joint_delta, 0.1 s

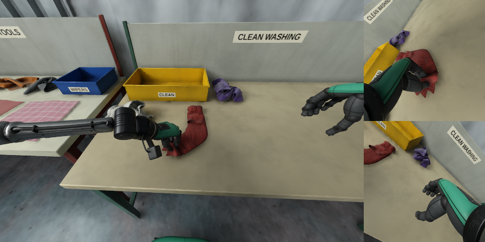R joints 50 112 -28 127 98 -55 23, 440 -359 1001, 0 1 -100, 100 10 0, 59, tips 15 10 124, 21 84 126, 4 84 126, -12 85 122, -28 87 109. L joints 100 57 -101 128 61 -44 33, 447 54 841, 4 -6 -100, -65 75 -8, 3, tips 14 -36 126, 22 -53 126, 3 -54 126, -13 -48 122, -28 -49 109. Torso joints 183. Base. Head 3 32. Camera 177 5 1233, 73 4 -68, 5 -100 -1

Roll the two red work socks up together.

R501501499500500500500499t500500500i500500500m500500500r500500500 L511495513500516492499497t503476491i498513495m501507496r500500500l500500500 B500500500
